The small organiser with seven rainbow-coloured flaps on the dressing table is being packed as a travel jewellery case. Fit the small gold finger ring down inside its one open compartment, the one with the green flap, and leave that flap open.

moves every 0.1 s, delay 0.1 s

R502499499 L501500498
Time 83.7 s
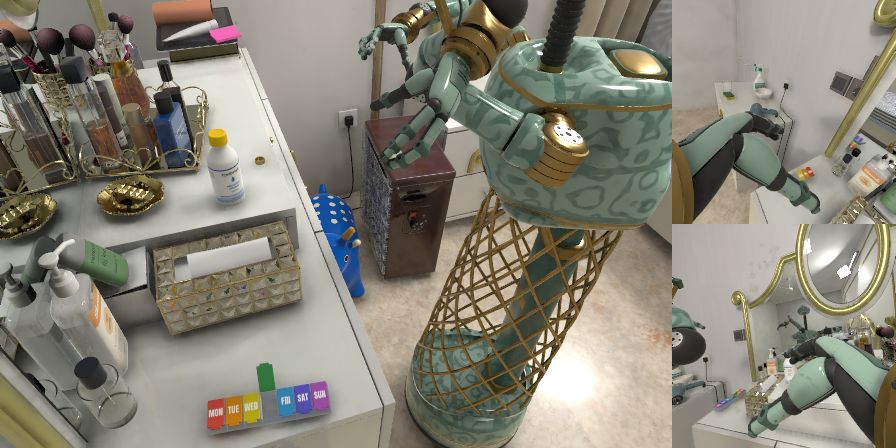C543 R524601478499541409411458483081t513490603i518589604m503590605e591600551 L512573368420559498491491599081t513510603i518411604m503411605e536587426

Lm500501500
Li498500500m500516499
L502501499i496500500m500537488
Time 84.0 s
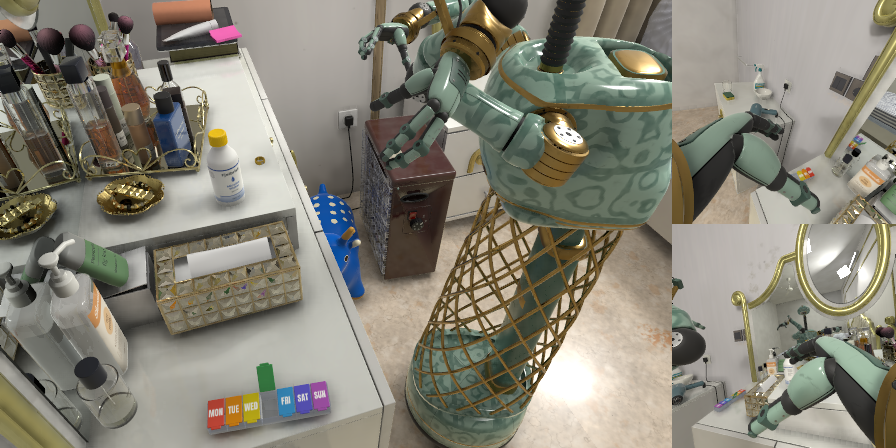C543 R524601478499541409411458483081t513490603i518589604m503590605e590600551 L512573368420559498491491599081t513510603i518411604m503411605e536587426

Li496500500m501547468
Li497500500m502536463
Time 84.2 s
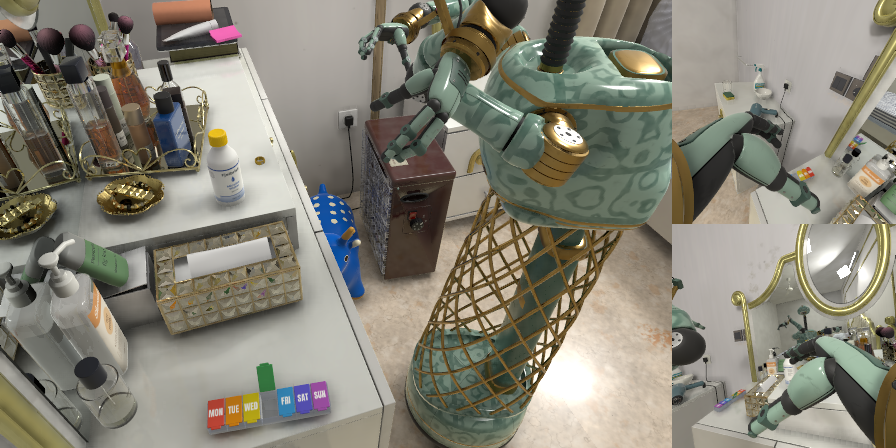C543 R524601478499541409411458483081t513490603i518589604m503590605e590600551 L512573368420559498491491599074t513510603i515411604m503437600e536587426

Lm501517472
Lm501504488
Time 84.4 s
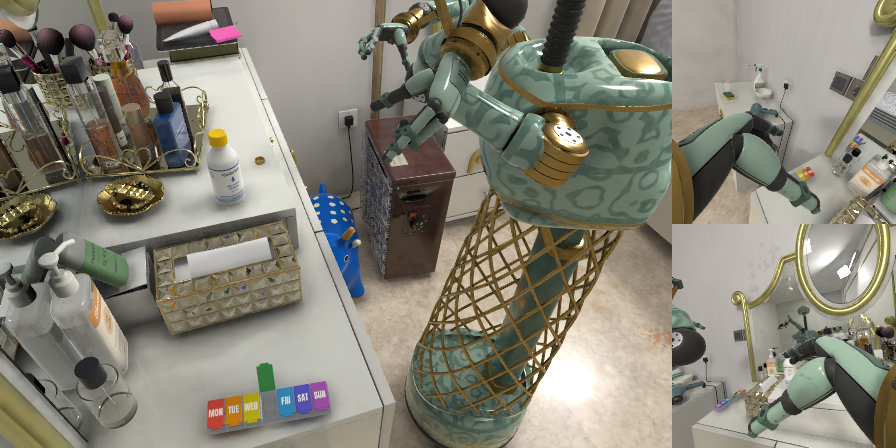C543 R524601478499541409411458483081t513490603i518589604m503590605e590600551 L512573368420559498491491599062t513510603i513411604m505461573e536587426

L501500498m500502494
Lt500499500m500500496
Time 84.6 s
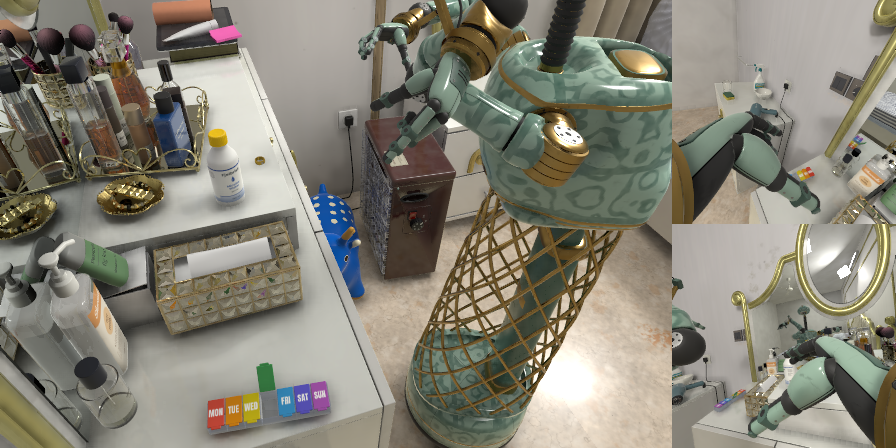C543 R524601478499541409411458483081t513490603i518589604m503590605e590600551 L512573368420559498491491599061t513510603i513411604m505463566e536587426

L498501501500502500500t500492501i500508501
L494503504500505499500t500489498i500511497
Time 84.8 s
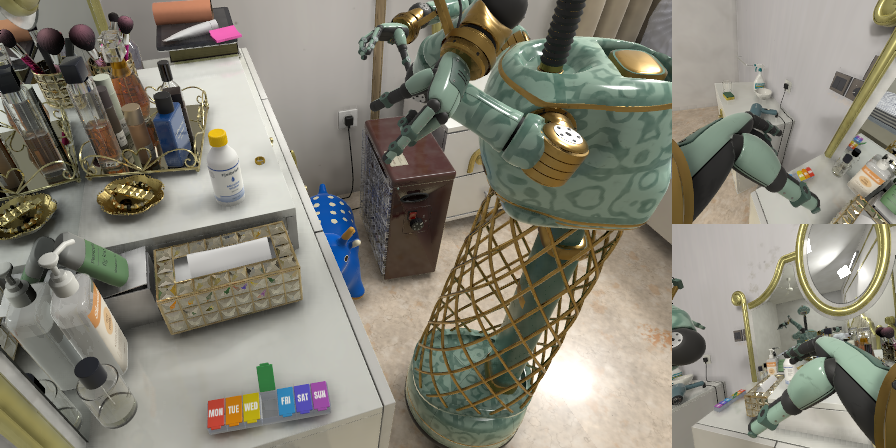C543 R524601478499541409411458483081t513490603i518589604m503590605e590600551 L512573368420559498491491599060t513510603i513412604m505464563e536587426

L488505508499508497500t500486492i500513491e497507500
L483506513498511496500t500487487i500512487e496509499
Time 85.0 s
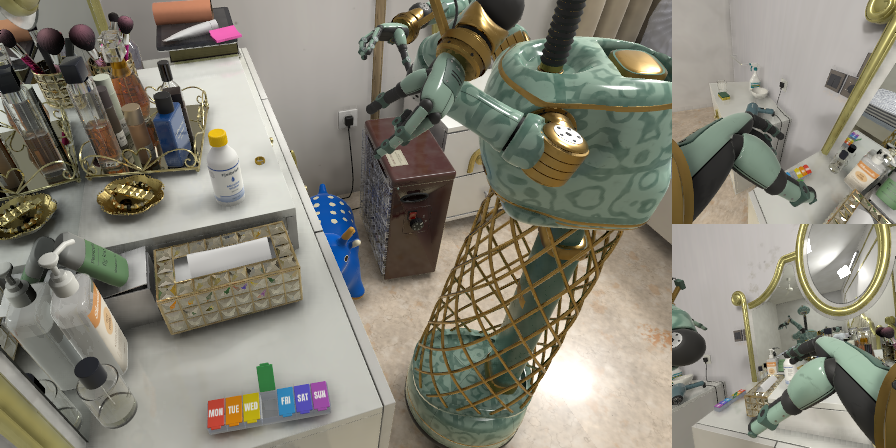C543 R524601478499541409411458483081t513490603i518589604m503590605e590600551 L510574370420560502496492600046t513501603i513422603m505463563e536587427

R502500499 L478508517498514496500t500490489i500510490e496511500
L475510520498517495500t500490493i500510495e497510500
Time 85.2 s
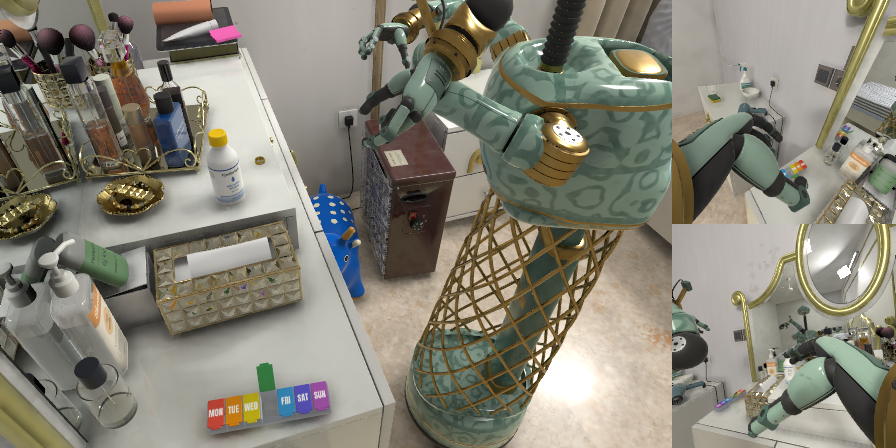C543 R524601478499541409411458483081t513490603i518589604m503590605e590600551 L505575373423563508505493600034t513493595i513430594m505463563e535589426

L474511521498517495500t500498500i500501500m500500499e497511500
L473511522497517495500t501488497i502511497m500500497e497512500
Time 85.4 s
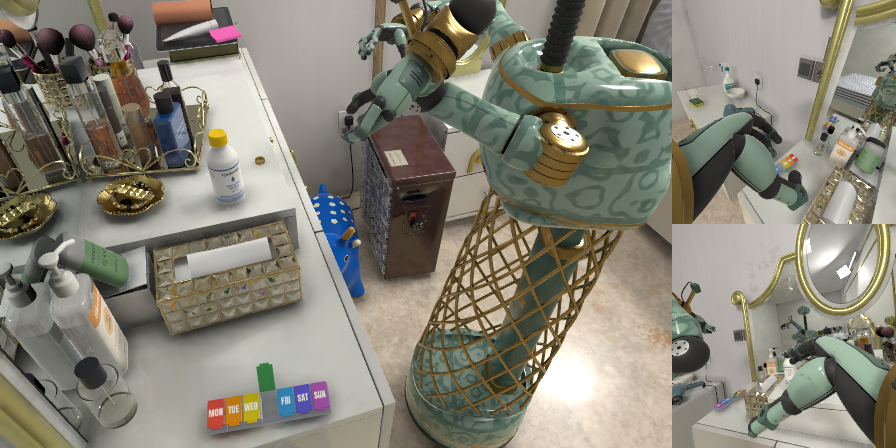C543 R524601478499541409411458483081t513490603i518589604m503590605e590600551 L499578378427567516517495598026t513488591i513435592m505463563e534591426

L474511524497518495500t500497499i500504499m501500500e497511500
L475511525497518495500t500491496i501510496m500500499e498510501
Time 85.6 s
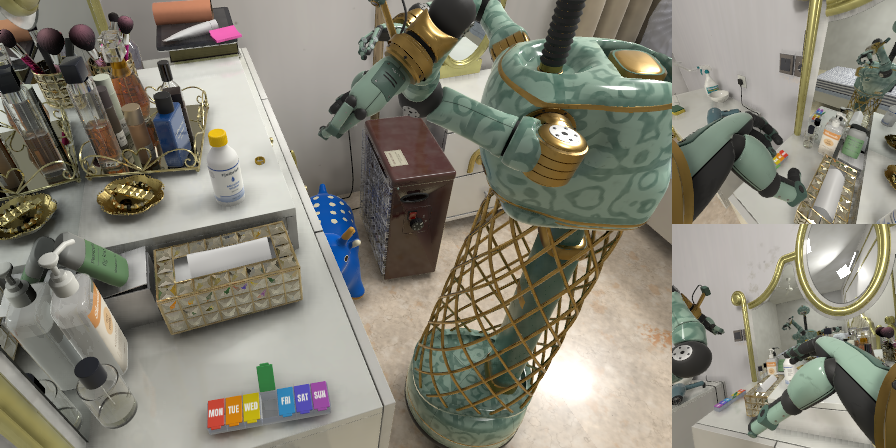C543 R524601478499541409411458483081t513490603i518589604m503590605e591600551 L493580384433570524529496595020t514483591i514439591m505463561e534593426

L475511527497517495500t500502500i499497501m500500502e498509500
L476511528497517495500e499508501
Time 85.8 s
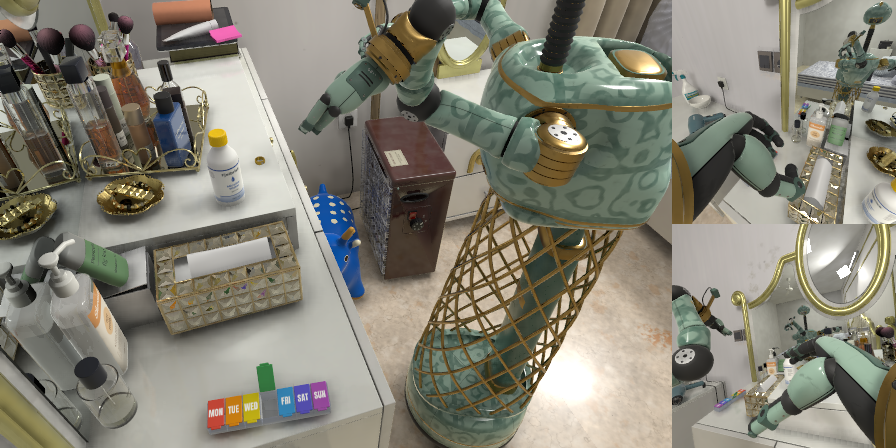C543 R524601478499541409411458483081t513490603i518589604m503590605e591600551 L487583390439573530542497591015t513480589i514443590m505463561e533595427

L477512529497518495500m500500501e499506500
L478512530497518496500e499506500
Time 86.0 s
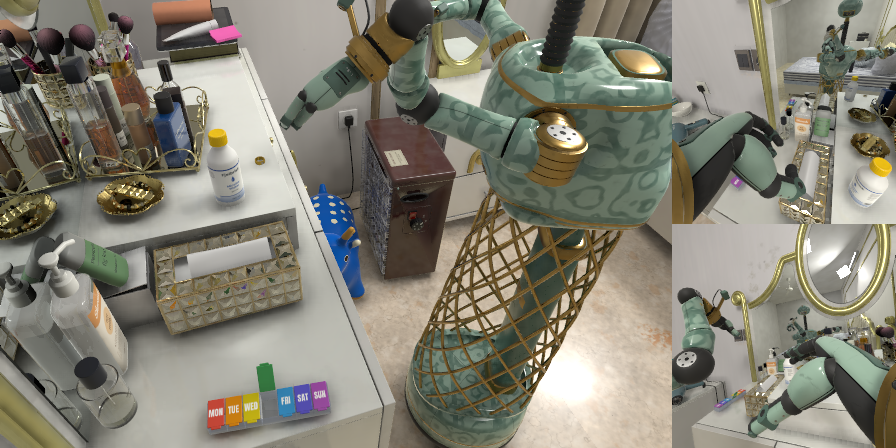C543 R524601478499541409411458483081t513490603i518589604m503590605e591600551 L482586397447577536553497585019t514483590i514439591m505463562e533597427

L480512531498517496500e499505500
L481512532498517496500e498503498
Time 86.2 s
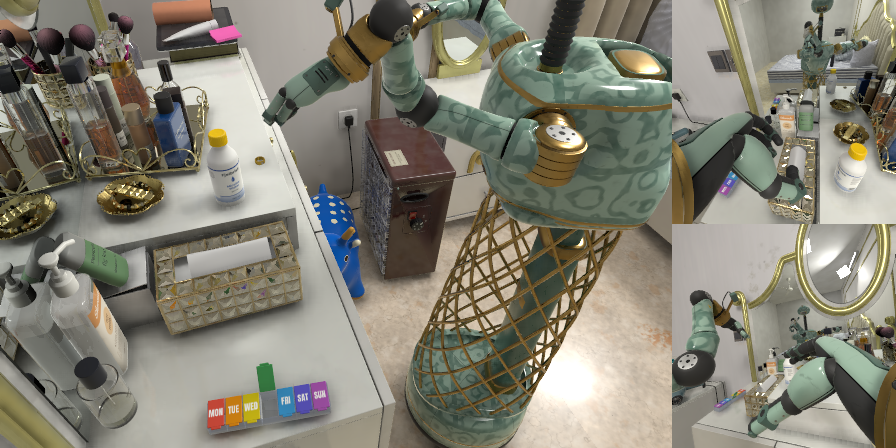C543 R524601478499541409411458483081t513490603i518589604m503590605e591600551 L477588404455580541564497577021t514484590i514438592m505463562e533598427

L483512533497518496500
L484514534496518496500
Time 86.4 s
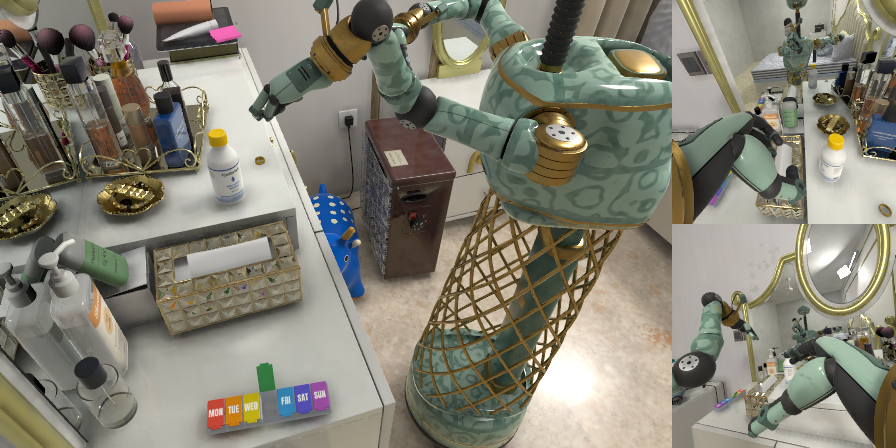C543 R524601478499541409411458483081t513490603i518589604m503590605e591600551 L473591412464582544573496568021t514484590i514438592m505463562e533599427

L485516534496517497500
L486517534497517497500
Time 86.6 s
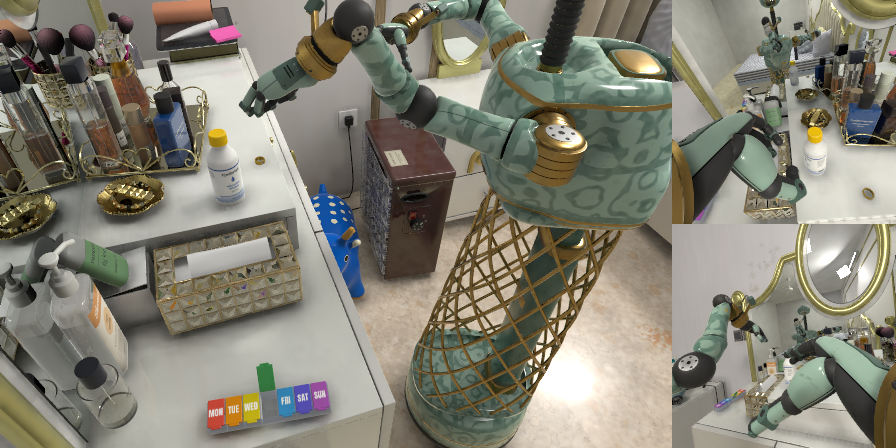C543 R524601478499541409411458483081t513490603i518589604m503590605e591600551 L469595420473585546581495558021t514484590i514438592m505463562e533599427

L487521534496518497500e498504496
L488525533496518498500
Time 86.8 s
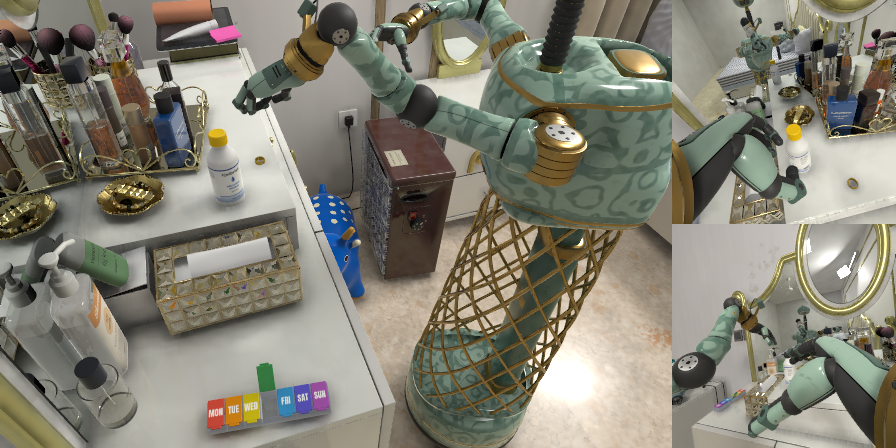C543 R524601478499541409411458483081t513490603i518589604m503590605e591600551 L466599428481586547588494547021t514484590i514438592m505463562e533599427

L488532531496517499500
L489537529496517500500
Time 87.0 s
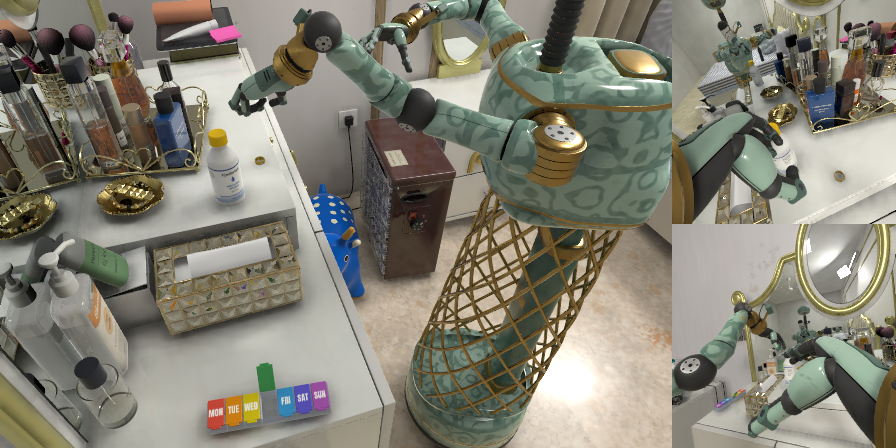C543 R524601478499541409411458483081t513490603i518589604m503590605e591600551 L464605435489588546594494535021t514484590i514438592m505463562e533601427

L490542526495516501500
L491545522495515503500
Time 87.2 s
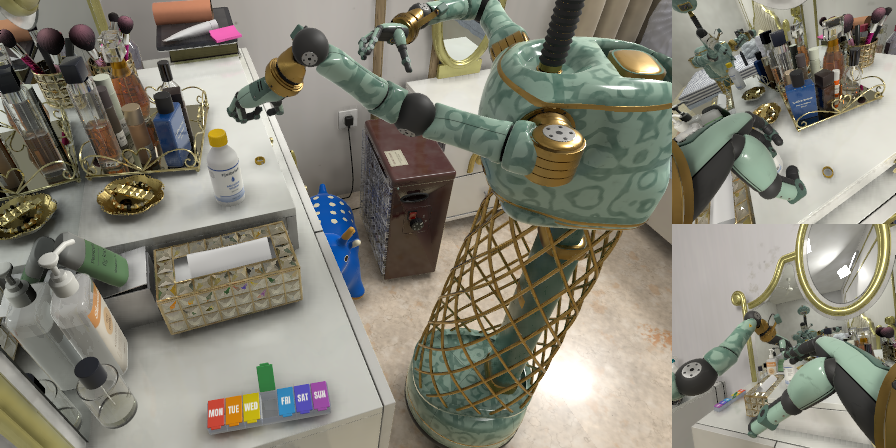C543 R524601478499541409411458483081t513490603i518589604m503590605e591600551 L461614441495590543597494523021t514484590i514438592m505463562e533603427

L493543517496513503500
L496538512497510503500
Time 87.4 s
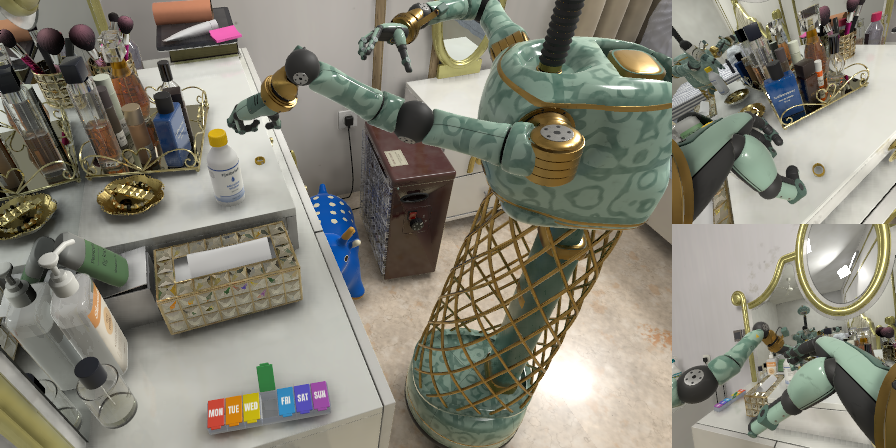C543 R524601478499541409411458483081t513490603i518589604m503590605e591600551 L459624446498592540599497512021t514484590i514438592m505463562e533607427

L498530507498507503500
L500521504499505502500
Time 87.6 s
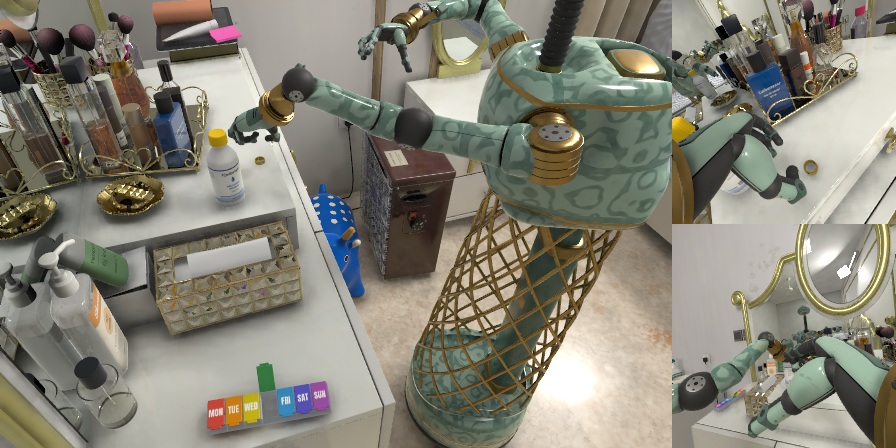C543 R524601478499541409411458483081t513490603i518589604m503590605e591600551 L457632449500592538600498505021t514484590i514438592m505463562e533610427

L502512501
hold
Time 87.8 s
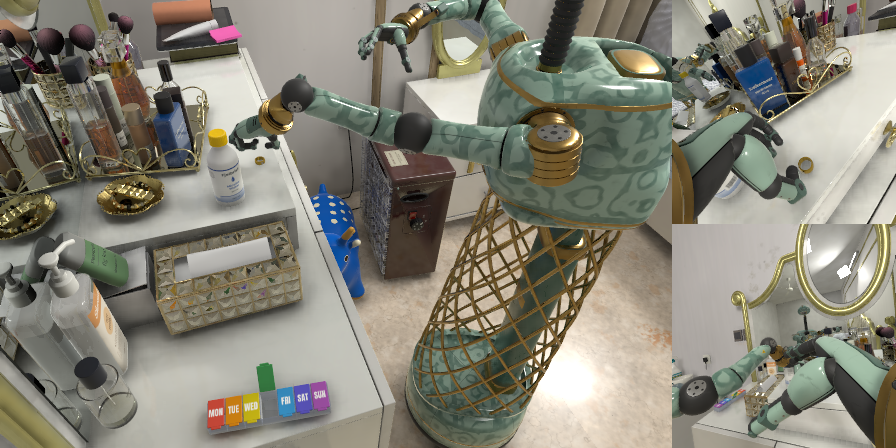C543 R524601478499541409411458483081t513490603i518589604m503590605e591600551 L457636450500593537600499502021t514484590i514438592m505463562e533612427

L503500499
hold
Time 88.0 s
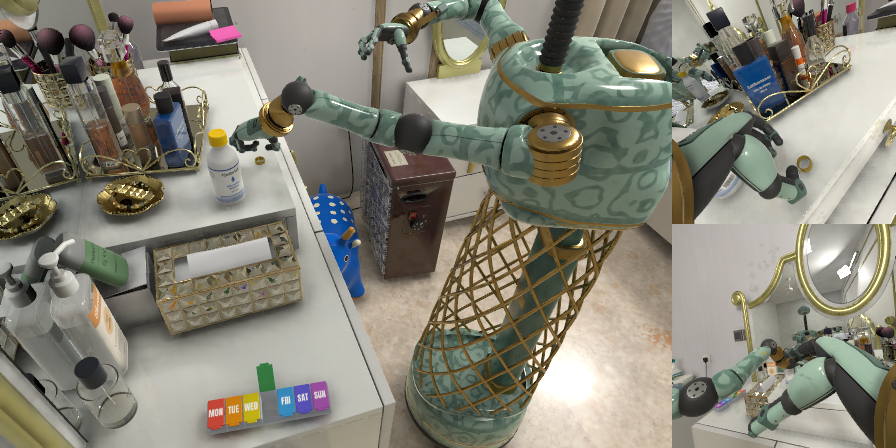C543 R524601478499541409411458483081t513490603i518589604m503590605e591600551 L457636450500593538600500502021t514484590i514438592m505463562e533613427

hold
hold
L502505501
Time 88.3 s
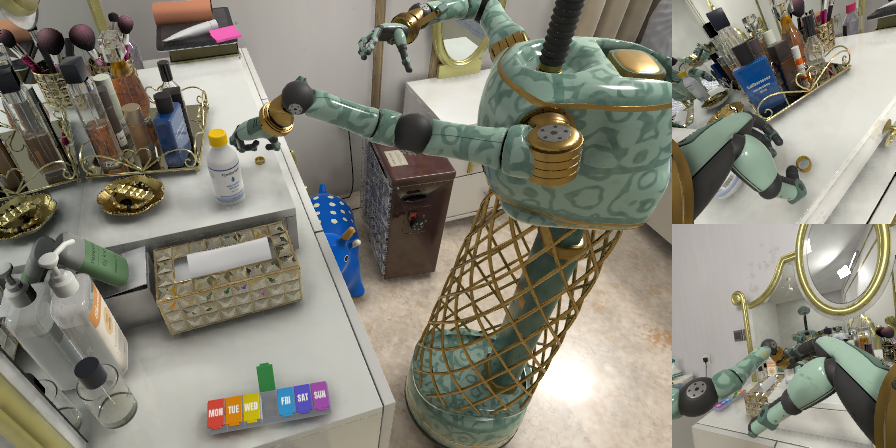C543 R524601478499541409411458483081t513490603i518589604m503590605e591600551 L457636450500593538600500502021t514484590i514438592m505463562e533613427

L502511503
L502515504500501500500
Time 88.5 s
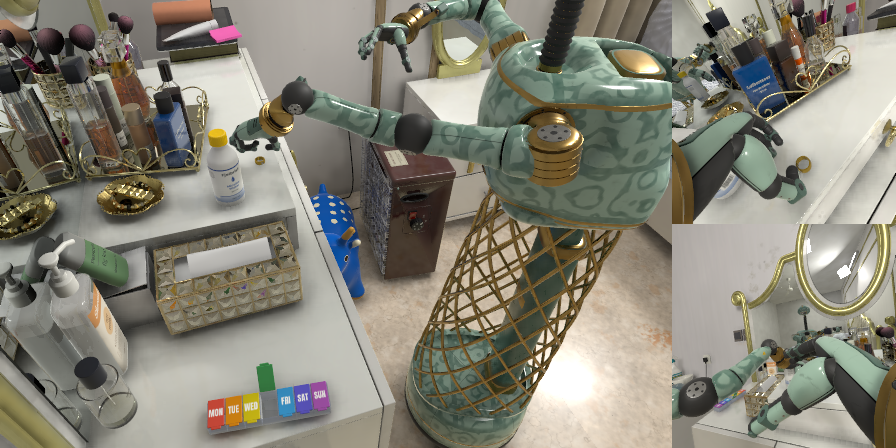C543 R524601478499541409411458483081t513490603i518589604m503590605e591600551 L457637451500593538600500502021t514484590i514438592m505463562e533613427

L502516505
L502515503
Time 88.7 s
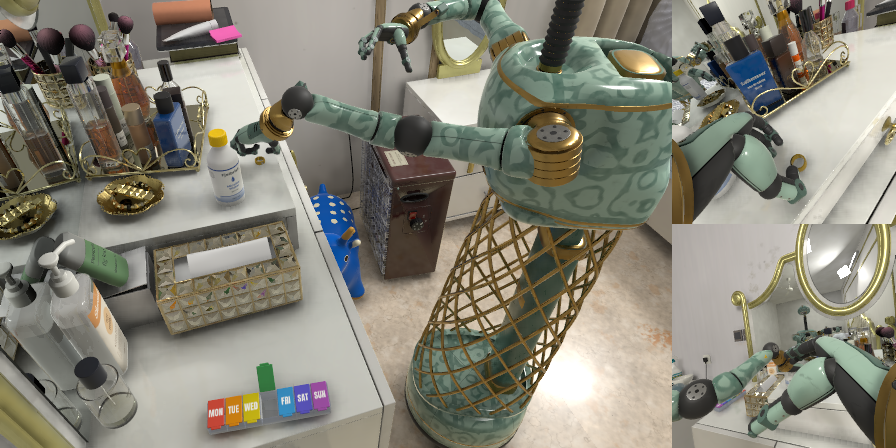C543 R524601478499541409411458483081t513490603i518589604m503590605e591600551 L456640452500593537600499501021t514484590i514438592m505463562e533614427

L503513500
L503509499
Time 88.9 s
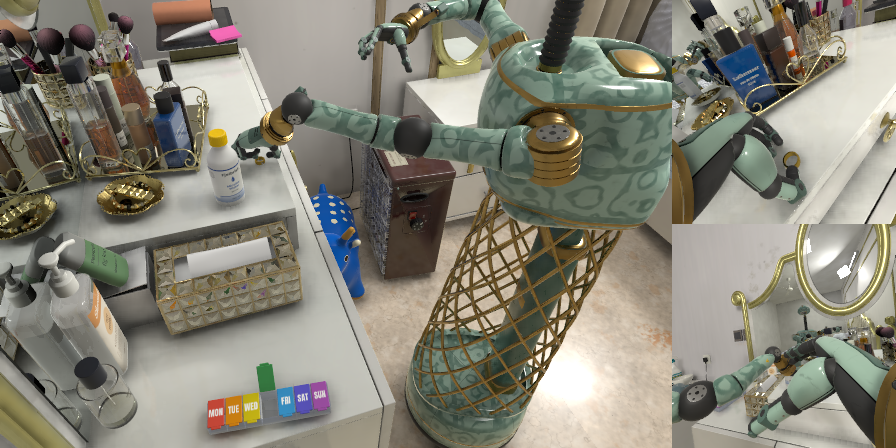C543 R524601478499541409411458483081t513490603i518589604m503590605e591600551 L456644453500593537600500501021t514484590i514438592m505463562e533615427

L503505498
hold
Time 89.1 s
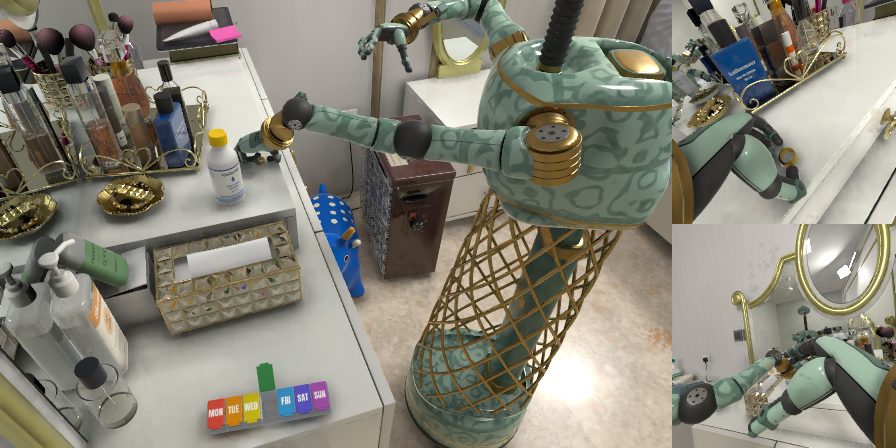C543 R524601478499541409411458483081t513490603i518589604m503590605e591600551 L456646453500593537600500501021t514484590i514438592m505463562e533616427

L503501498
hold
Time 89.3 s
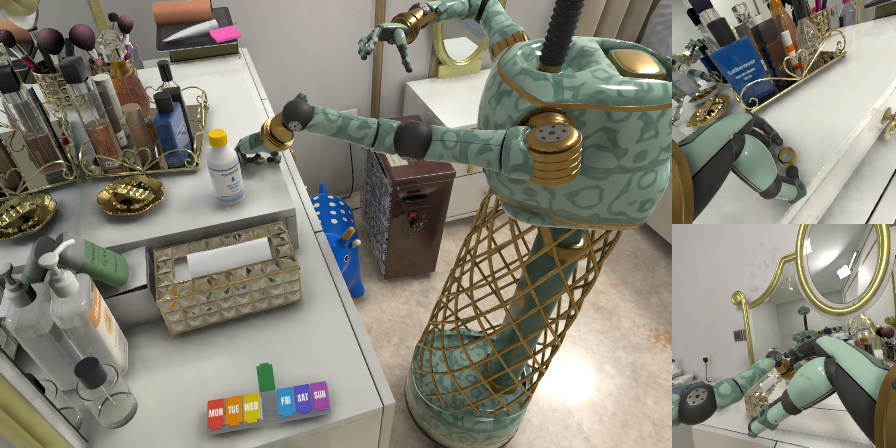C543 R524601478499541409411458483081t513490603i518589604m503590605e591600551 L456646453500593537600500501021t514484590i514438591m505463562e534616427

hold
Lt500496500i500504500
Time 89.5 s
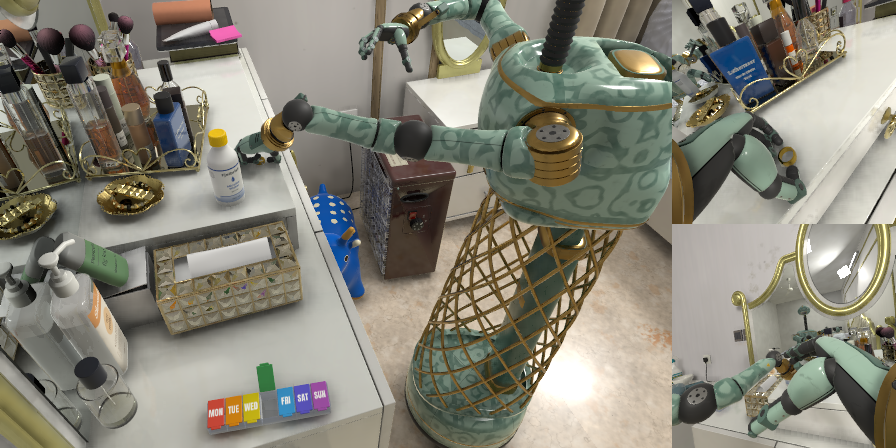C543 R524601478499541409411458483081t513490603i518589604m503590605e590600551 L456646453500593537600500501021t514484590i514438591m505463562e533616427

Lt500495500i500505500
hold
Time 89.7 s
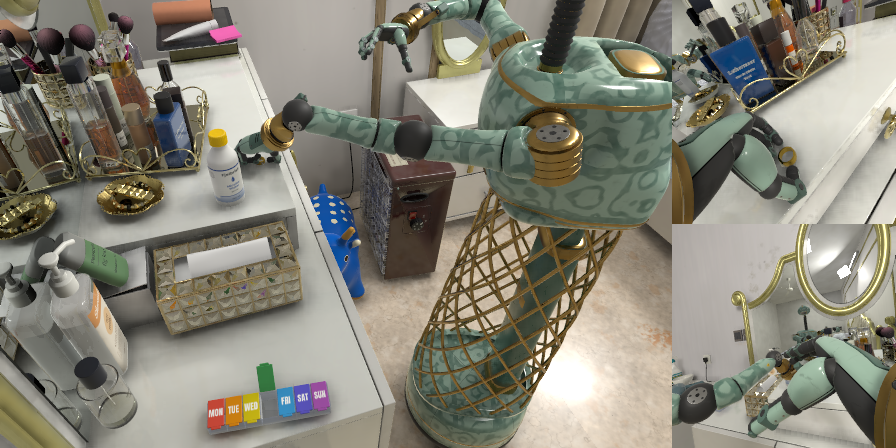C543 R524601478499541409411458483081t513490603i518589604m503590605e590600551 L456646453500593537600500501020t514483590i514438591m505463562e533616427

Lt500497500i500505500
Li500505500
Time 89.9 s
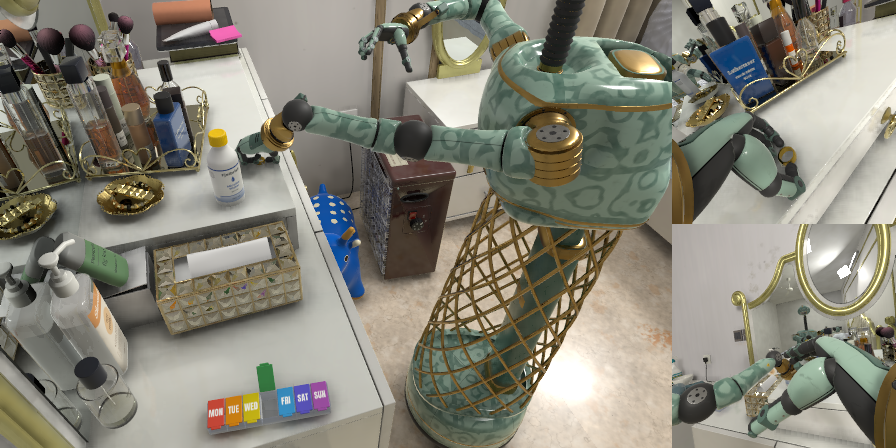C543 R524601478499541409411458483081t513490603i518589604m503590605e590600551 L456646453500593537600500501015t514480590i514442591m505463562e533616427

Lt500498500
Lt500497500i500505500
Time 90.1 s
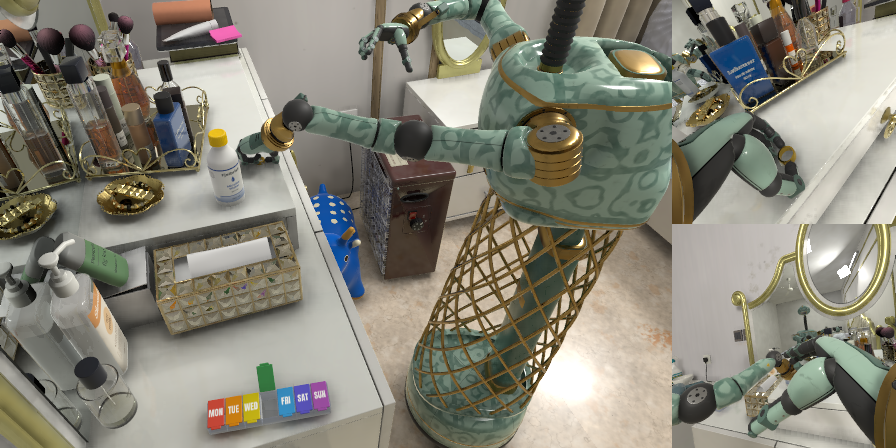C543 R524601478499541409411458483081t513490603i518589604m503590605e590600551 L456646453500593537600499501013t514479590i514444591m505463562e533616427

Lt500496500i500505500
Lt499500500i500501500
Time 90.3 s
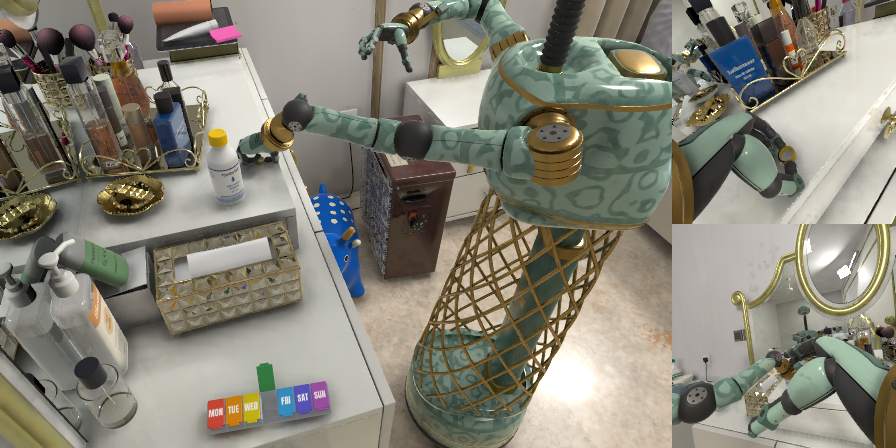C543 R524601478499541409411458483081t513490603i518589604m503590605e590600551 L456646453500593537600499501011t514478590i515446591m505463562e533616427

Lt500498499i501502498m500500498
Lm500500497
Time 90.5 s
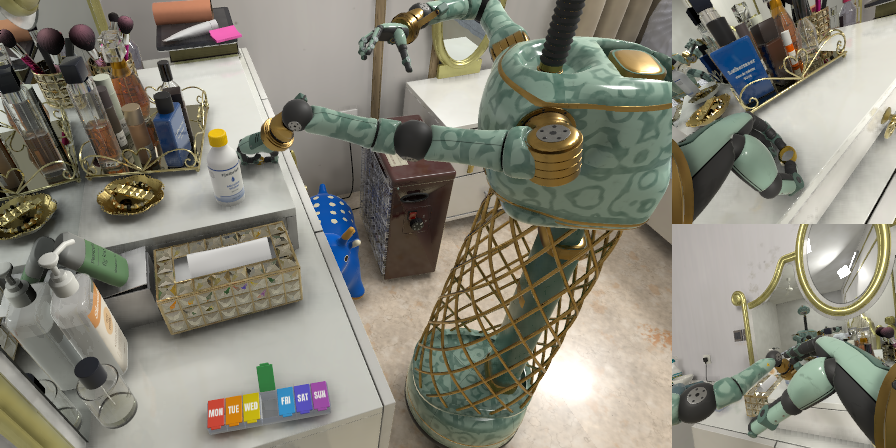C543 R524601478499541409411458483081t513490603i518589604m503590605e590600551 L456646453500593537600500501010t514478591i515447592m505463562e533616427

Lt500496499i500504499
Li500504499m500500497
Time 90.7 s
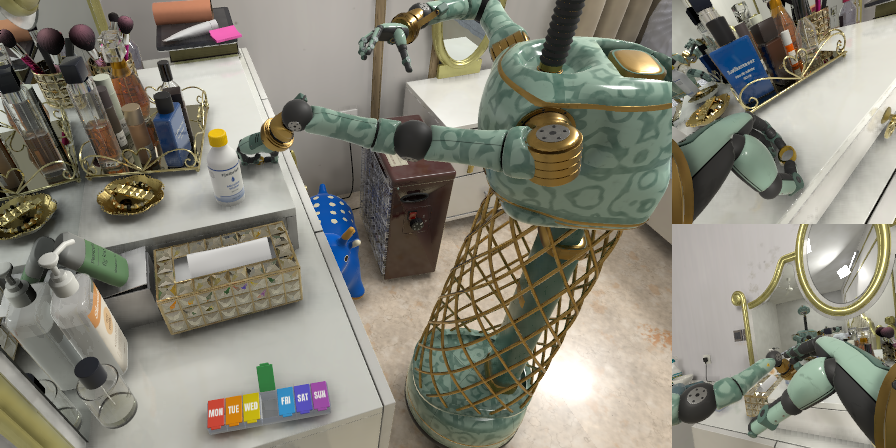C543 R524601478499541409411458483081t513490603i518589604m503590605e590600551 L456646453500593537600499501010t514477590i515447591m505463561e533616427

Lt500499500i500503500
Lm500500497
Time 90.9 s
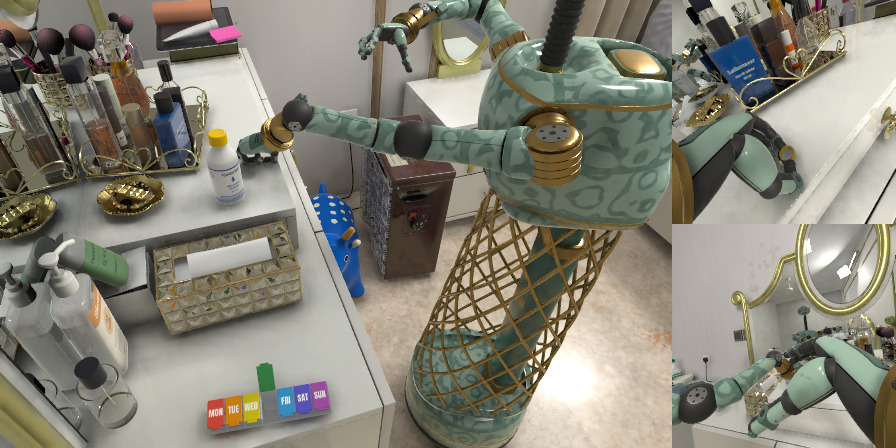C543 R524601478499541409411458483081t513490603i518589604m503590605e590600551 L456646453500593537600500501009t514477590i515447591m505463559e533616427

L503500498t500498499i501504499
L504497498500499500500
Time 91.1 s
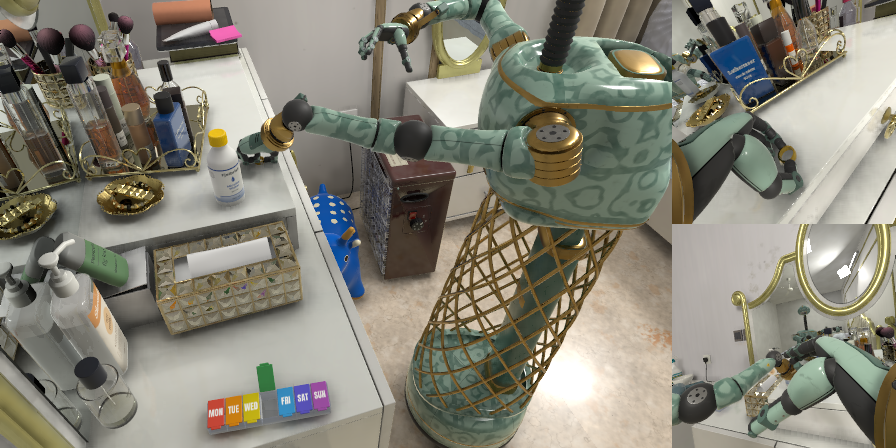C543 R524601478499541409411458483081t513490603i518589604m503590605e590600551 L456646453500593537600500501009t514477590i515447592m505463557e533616427

L504492497500499499500m500500499
L505486496499499498500t500499499i500503498
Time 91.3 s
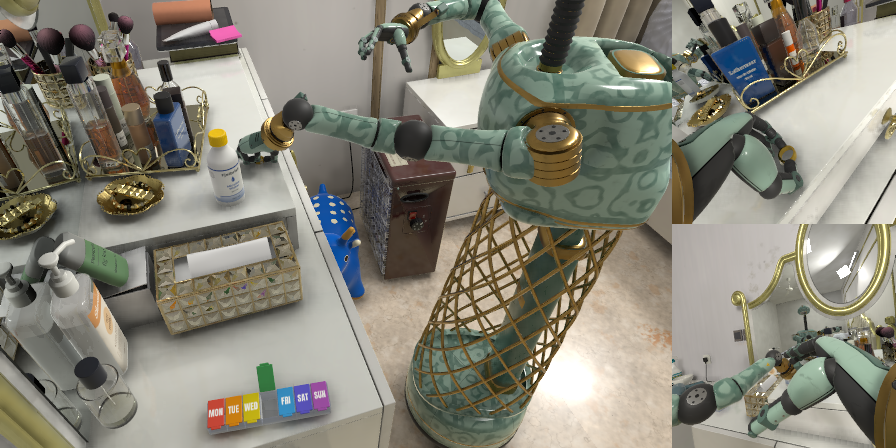C543 R524601478499541409411458483081t513490603i518589604m503590605e590600551 L456646453500593537600499502009t515476590i515447592m505463556e534616427

L506480495499498498500
L509473493499497497500m500500501
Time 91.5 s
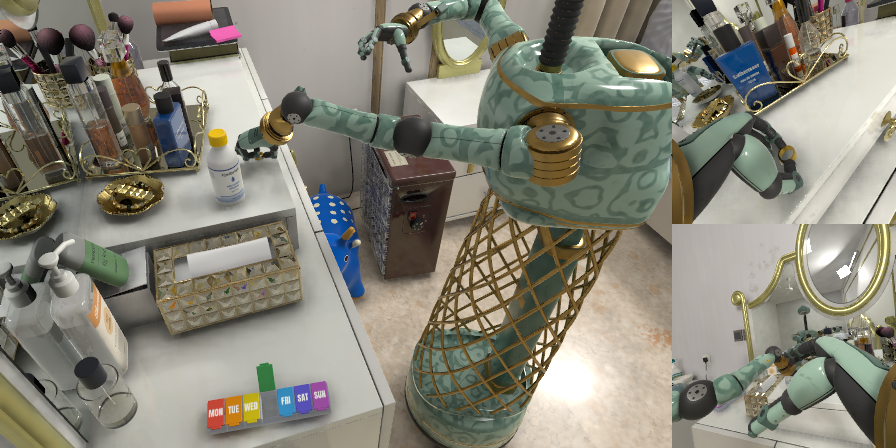C543 R524601478499541409411458483081t513490603i518589604m503590605e591600551 L457642453501593537600497503009t515476590i515447592m505463556e533614427

L511466491498496496500
L513459486497495496500
